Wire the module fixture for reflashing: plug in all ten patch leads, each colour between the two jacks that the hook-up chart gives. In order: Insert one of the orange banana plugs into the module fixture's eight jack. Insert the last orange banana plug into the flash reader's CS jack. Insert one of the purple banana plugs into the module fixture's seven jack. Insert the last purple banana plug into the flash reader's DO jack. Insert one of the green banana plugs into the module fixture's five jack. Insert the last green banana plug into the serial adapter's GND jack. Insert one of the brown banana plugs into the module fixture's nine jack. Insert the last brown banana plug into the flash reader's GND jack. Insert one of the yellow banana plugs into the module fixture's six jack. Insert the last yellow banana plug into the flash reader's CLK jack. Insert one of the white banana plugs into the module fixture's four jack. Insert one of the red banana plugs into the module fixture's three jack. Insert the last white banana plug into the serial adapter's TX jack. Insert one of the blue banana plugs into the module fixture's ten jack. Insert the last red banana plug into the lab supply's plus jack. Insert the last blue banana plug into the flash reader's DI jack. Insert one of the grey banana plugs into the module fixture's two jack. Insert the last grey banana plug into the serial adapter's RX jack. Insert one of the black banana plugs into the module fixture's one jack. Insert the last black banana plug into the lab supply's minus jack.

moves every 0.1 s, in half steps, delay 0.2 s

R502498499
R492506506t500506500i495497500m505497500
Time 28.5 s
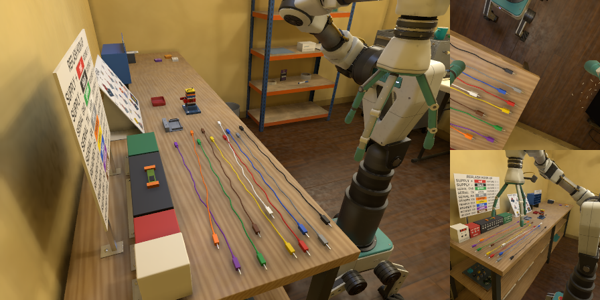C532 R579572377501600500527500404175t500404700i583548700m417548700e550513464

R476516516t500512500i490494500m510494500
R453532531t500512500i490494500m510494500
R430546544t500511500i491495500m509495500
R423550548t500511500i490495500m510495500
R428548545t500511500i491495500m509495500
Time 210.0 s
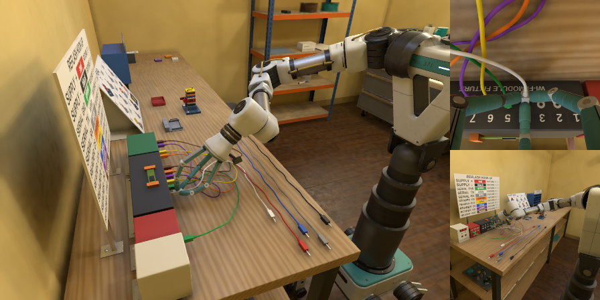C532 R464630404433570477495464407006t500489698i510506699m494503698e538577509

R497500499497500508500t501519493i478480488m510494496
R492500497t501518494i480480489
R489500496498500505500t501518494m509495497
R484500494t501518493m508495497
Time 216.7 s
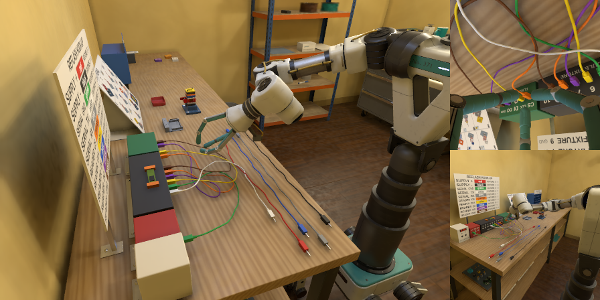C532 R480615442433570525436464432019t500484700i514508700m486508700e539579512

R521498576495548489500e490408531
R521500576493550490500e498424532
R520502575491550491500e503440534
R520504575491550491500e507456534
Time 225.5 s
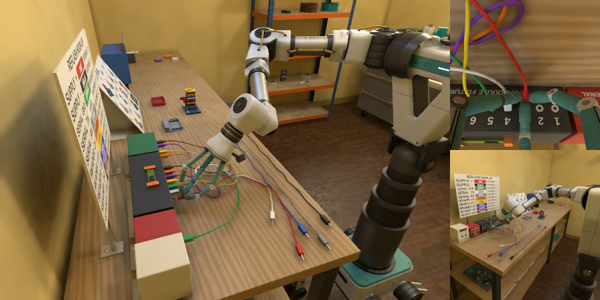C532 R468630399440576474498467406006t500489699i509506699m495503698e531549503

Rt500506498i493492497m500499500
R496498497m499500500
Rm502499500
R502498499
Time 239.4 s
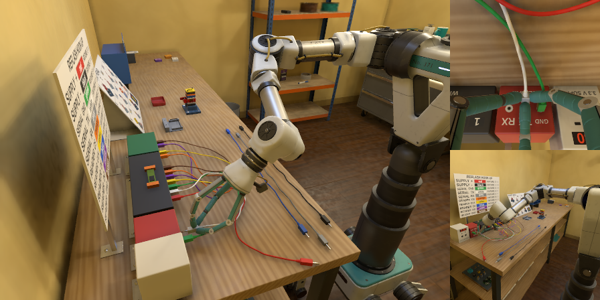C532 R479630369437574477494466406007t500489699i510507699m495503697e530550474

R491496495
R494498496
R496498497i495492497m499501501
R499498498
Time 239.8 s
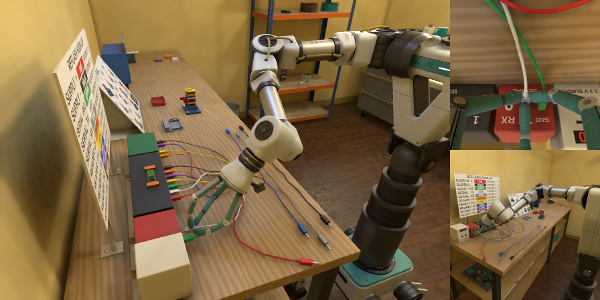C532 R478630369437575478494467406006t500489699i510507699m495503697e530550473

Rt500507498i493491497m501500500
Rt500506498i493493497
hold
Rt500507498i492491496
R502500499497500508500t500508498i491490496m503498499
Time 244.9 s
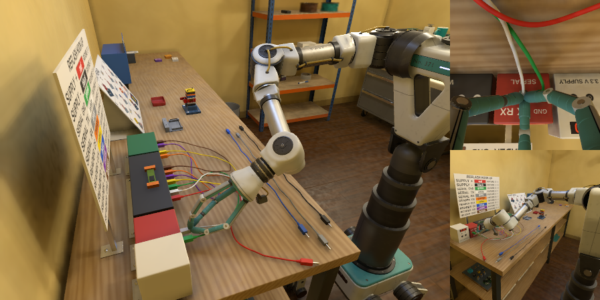C532 R477629368423557473502459409000t500491699i507501699m498501699e531557473

R507494501t500493500i507507500m489507500
R517478503t500491501
R530460508502494499500
R545444512503484492500t500498500
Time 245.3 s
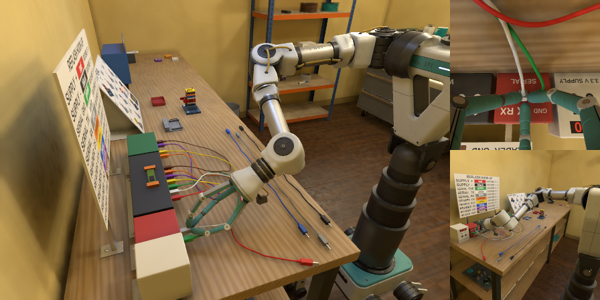C532 R477629368422556473502458409012t500487699i511506699m490506699e530557473

R553442514507472486500
R557448517508464480500t500501500e497434572
R558458515512458479500e500430571
R558466515513456481500e503436567
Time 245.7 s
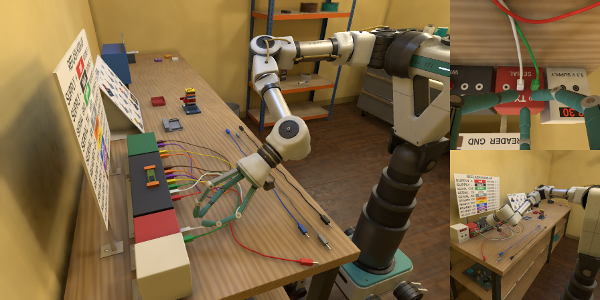C532 R484621369428560467509460409019t500483699i514508699m486508699e530551479

R561474511513454481500e506440559
R561478513514454482500
R562480510515454484500
R563482512515454486500
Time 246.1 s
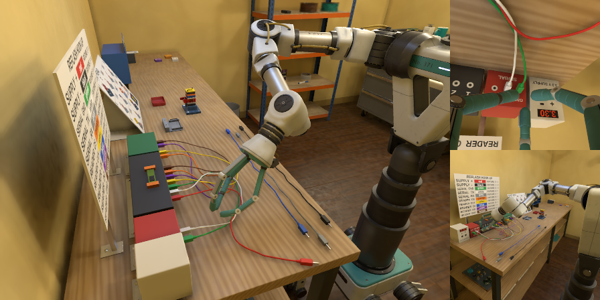C532 R494617371444570455527464410019t500484700i514508699m486508699e530541489

R565486511514454487500
R565490511515452489500
R567494510514452491500
R566496508513452494500
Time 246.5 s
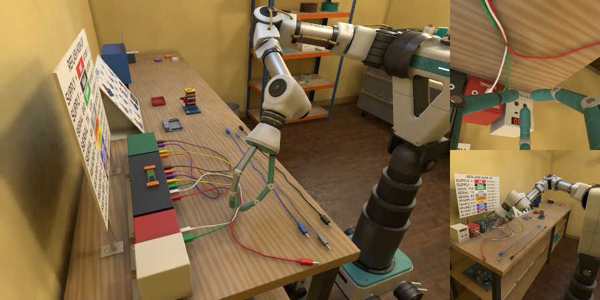C532 R505615373462577449546468417019t500484700i514508699m486508699e531532496

R567500510513452494500e515442504
R567502510511452495500
R569504509511452495500
R569508509510452498500
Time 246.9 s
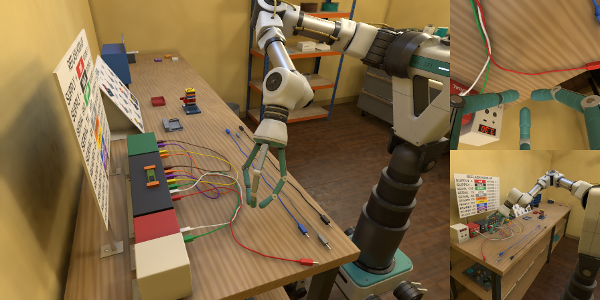C532 R517615374479582447566472430019t500484700i514508699m486508699e533524498

R568512508510450498500e506480493
R568516508508450498500e499502498
R568520508506450499500e496514500
R566526508504450500500e496512495
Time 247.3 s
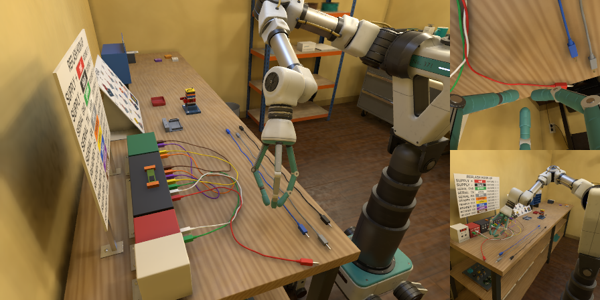C532 R528617376495585448582474449019t500484700i514508699m486508699e535517497

R565530507503450501500e493520490
R569544505503454501500e490526485
R567560506502460499500e487538482
R556568506502472499500
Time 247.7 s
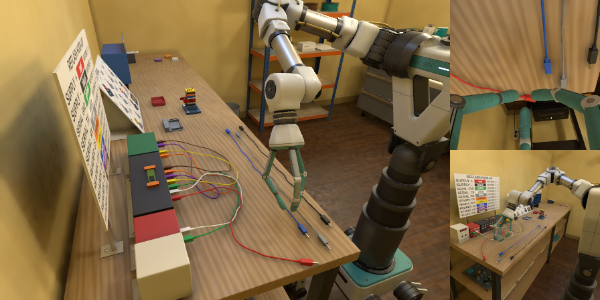C532 R539621377509586450593475473019t500484700i514508699m486508699e535519497

R537562504
R523542502
hold
hold
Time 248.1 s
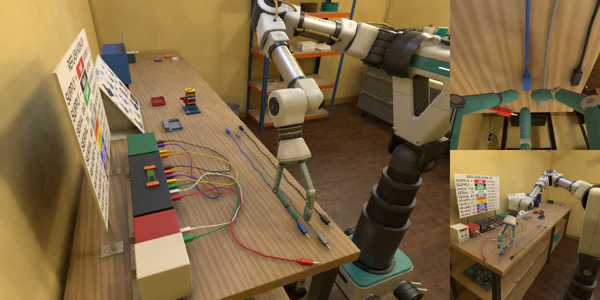C532 R548632378517587453596474487019t500484700i514508699m486508699e533524494

hold
R502500499
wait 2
R501508497
R500516496
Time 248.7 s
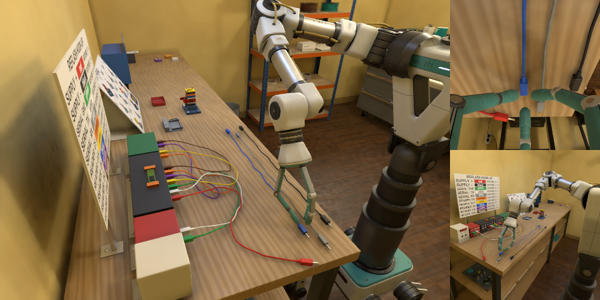C532 R548634378517587453596474487019t500484700i514508699m486508699e532526493

R500524496501500502500
R501526497
R502524499
R502520499
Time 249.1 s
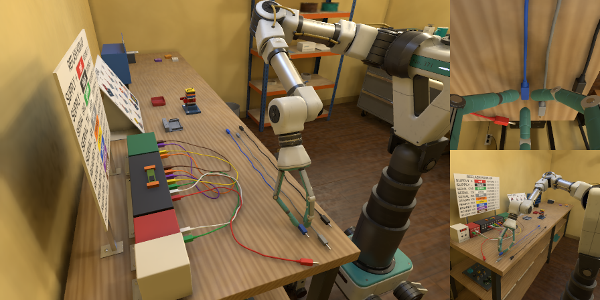C532 R548636378517587453596475487019t500484700i514508699m486508699e532528492

hold
hold
hold
Rt500503500i498499500m502499500
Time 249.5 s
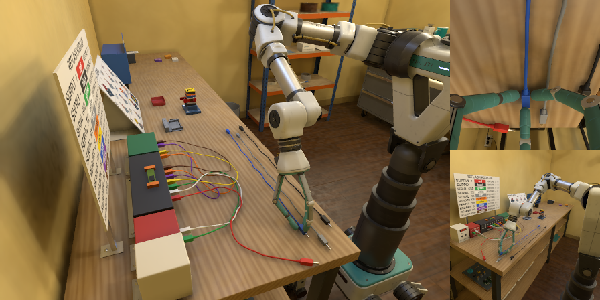C532 R548639378516587453596475487018t500485699i514508699m486508699e531530492

Rt500505500i497498500m504498500
Rt500505500i497498500m504498500
Rt500499500i501500500m504497500
Rt500499500i501500500m505497500
Rt500505498i495497498m505497498
Rt500509497i490494497m509495496
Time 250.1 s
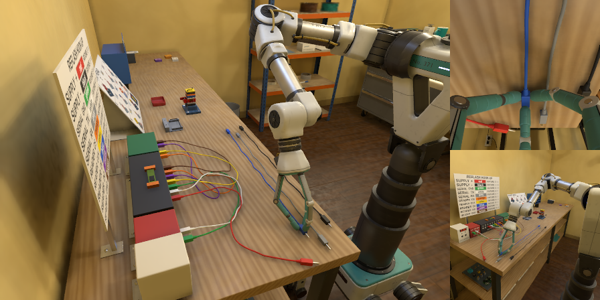C532 R548640378516587453596475487014t500488700i512507700m488507700e531531492

hold
R503498501
R499478503t500507498m506496498e504478509
R494454510500502500500i492494497e510464517
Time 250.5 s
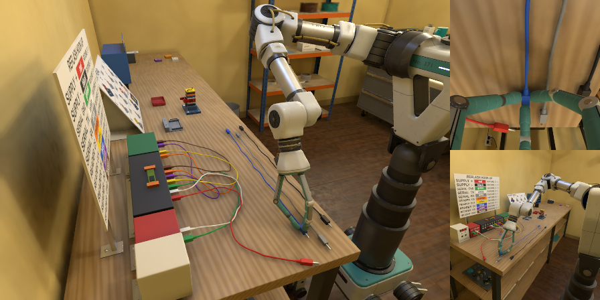C532 R548639378516587453596475487010t500489699i511507699m490506698e531531492

R475428527500510500500t500508498i491491496e517448545
R458414547500522500500t500508497i490490495m502499500
R443418562500534500500i490489495m502500500
R435432569500544500500t500508497e528484604
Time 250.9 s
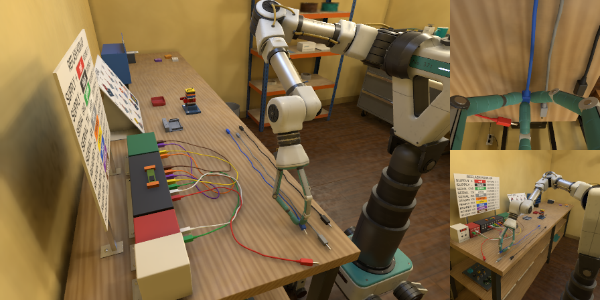C532 R546634380516587452596475486006t500490699i510508699m494503697e532526494

R432446572500548500500i491488495e527512607
R429458574498550501500e528522606
R425464575498550501500
R423472576496550502500i491487495m501501500
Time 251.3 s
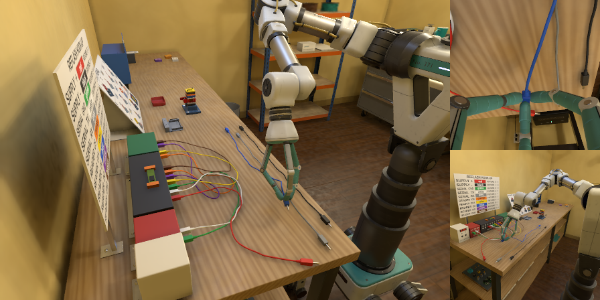C532 R536623390505586450591475466006t500490699i510508699m495503697e537522510

R423476575496550502500
R422482573496552502500
R421486571496552502500t500509497m499501501
R419490572495552503500e530542568
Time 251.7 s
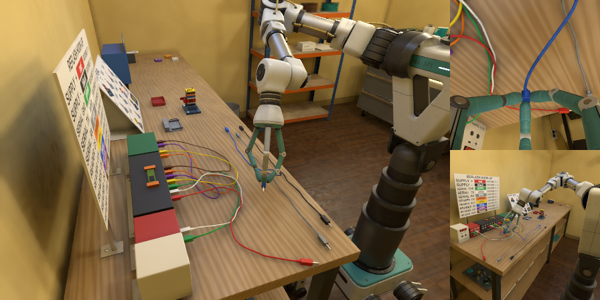C532 R522618402491586449578474443006t500490699i511507699m495504697e542525525

R419492572493550503500
R419496572494550505500
R417498568494550505500t501509497i489488494m500499500
R416504566494550507500
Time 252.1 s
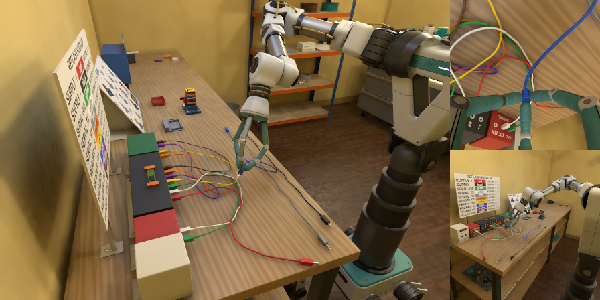C532 R508616414476584451559473424007t500490699i511507699m494504698e546530535

R415506563493550508500
R415510563491550509500
R413512559492550511500
R412518557492550511500
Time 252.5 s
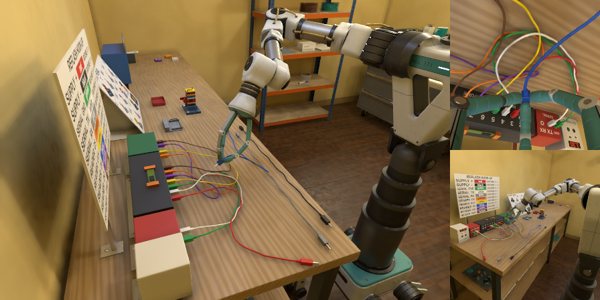C532 R493616426461581457536471411007t500490699i511507699m494504698e550536541

R409524550493550512500
R405530547493548512500
R399540539494538512500e478530473
R396550532498526510500
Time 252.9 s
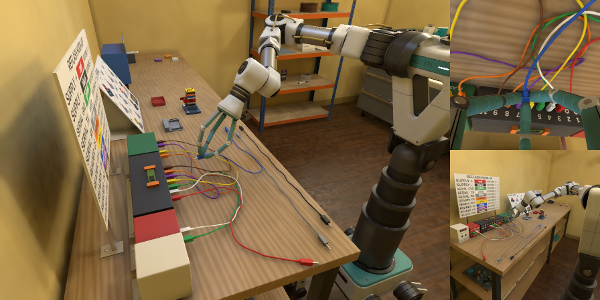C532 R477619436446577467512468406007t500490699i511507699m494504698e550542543

R409550519
R433544508499508503500
R461526501t501511496i488487493m501498499
R483512497t501509497i490488495m500499500
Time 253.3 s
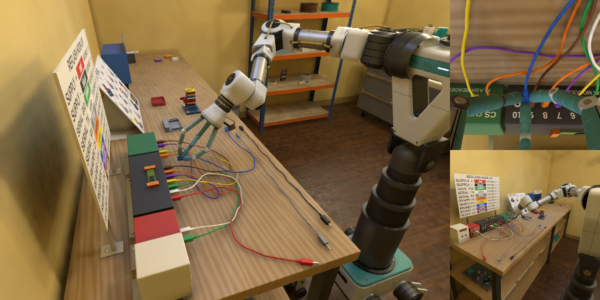C532 R460626442437574476497467406007t500490699i511507699m494504698e546546538

R496502497501500502500t501508497i491489495
Rt501509497
Rt501510497i490488495
hold
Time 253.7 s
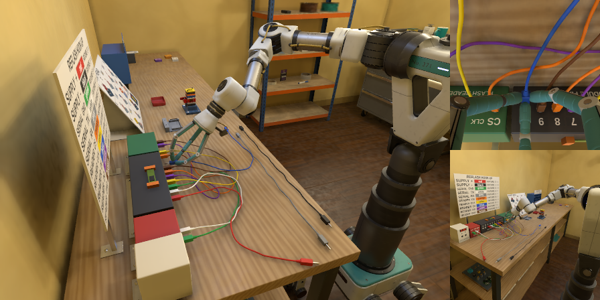C532 R455630443436573476496466406007t500490699i510507699m494504698e544548535

R499498498
R495496498502500495500
R492494497
R491492495501500493500
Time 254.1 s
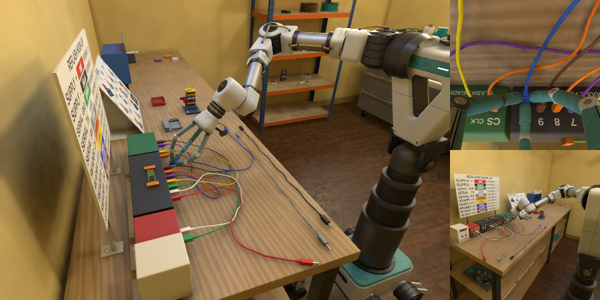C532 R455630443436573477496466406007t500490699i511507699m494504698e544548535

R493494494
R491494495501500497500
R491496495
R491498495
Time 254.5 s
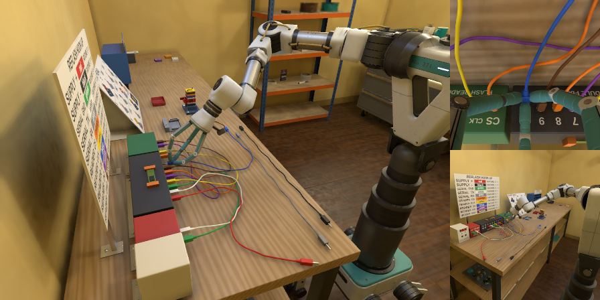C532 R453630442439576477495467406007t500490699i511507699m494504698e543547533

R494498496
hold
hold
hold
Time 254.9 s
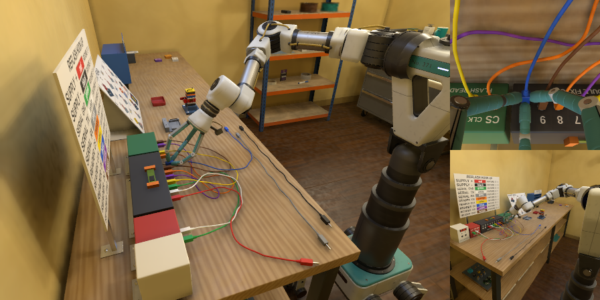C532 R451630442439576477495468406007t500490699i511507699m494504698e542546532

R501496497
R501496497499500503500t501511496i488487494m502499500
R502498499496500511500t501514495i485485492m505497498
R504502498493500519500t501515494i483483491m507497497
R501502497492500520500t501517493i481482490m509495496
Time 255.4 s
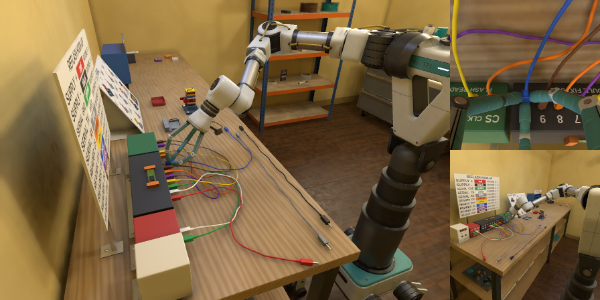C532 R451630442439576477495467406006t500490699i511507699m494503698e542546532

R496502497493500517500t501519492i479480488m510495496
R490500494t501520492i478479487m510494496
R488498493t501518493i479479488
Rt501518493i480479488m508495497
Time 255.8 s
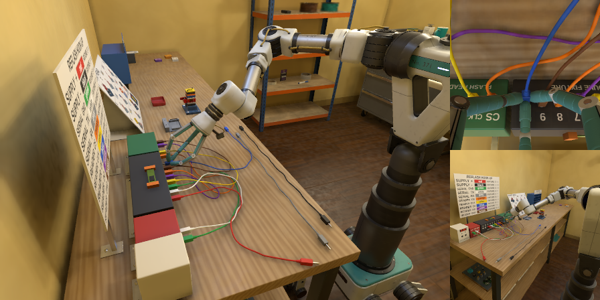C532 R451630442432568475498463407004t500491698i511507699m496503697e544551535

Rt501518492m507496497
R496498495t500518493i476487490m516491492
R496498495501500502500e498496496
R496498497
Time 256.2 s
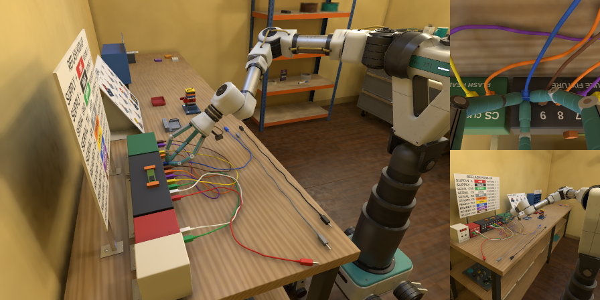C532 R450630441431567474499463407004t500490698i511506699m497502697e544552534

hold
hold
hold
R504500498498500505500t500509497i488493495m507496497
R511502499496502511500t500499500i500500501m500500501
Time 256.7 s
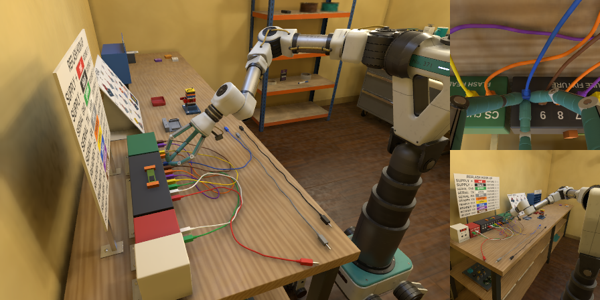C532 R449630441430567474499463407003t500491698i510507699m499501696e544552534

R519504502494502516500i501500500m499501500
R529504504493504517500t500499500i501500500m498501500
R530502503493502517500
R526500503493502514500
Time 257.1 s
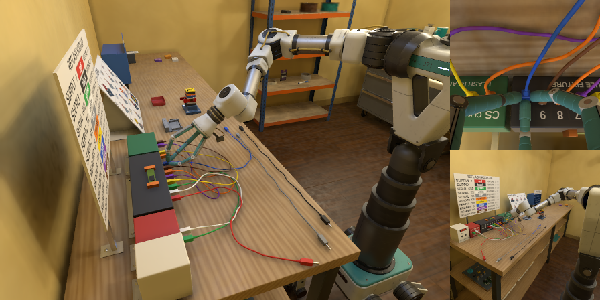C532 R450630441427564474500462408005t500489698i511508699m498501696e545554535

R516498501i502500500
R509498500i501500500m496502501
Rt500499500i502500500m494503502
Rt500498501i502499501m493504503
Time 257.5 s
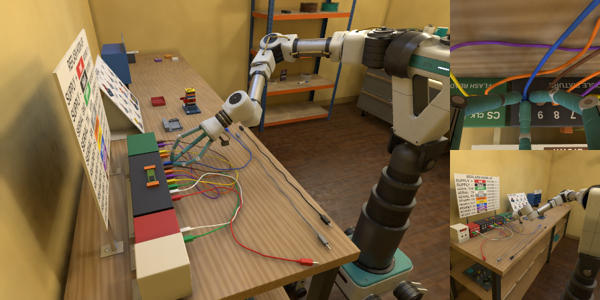C532 R453630442422557473502459409006t500488698i511507699m496502696e547559538

Rt500498501
Rt500498501i502500501m497502501
hold
Rt500505500i496498500m503498501
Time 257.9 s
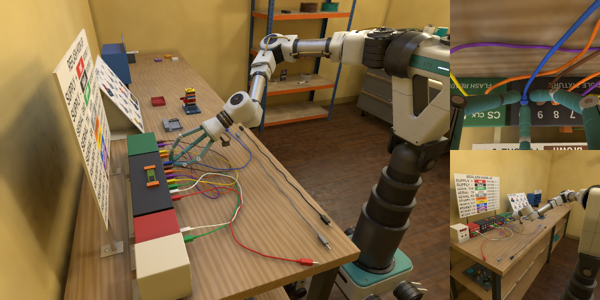C532 R454630442422556472502458409014t500486699i512507700m489507699e548559539

hold
Rt500505500i495497500m504498500
Rt500505500i496497500m505497500
Rt500501500i495497500m505497500
Ri500500499m505497500
